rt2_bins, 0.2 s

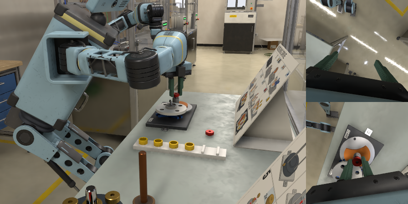R 457 -205 83, -1 1 -100, 93 36 0, 26. L 406 261 176, 0 1 -100, 0 100 1, 110. Base. Camera 310 -1319 422, 5 95 -32, 100 -5 -1

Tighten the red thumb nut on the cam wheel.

0 128 128 128 128 127 36 219 128 128 128 128 128 128 0 128 128 128
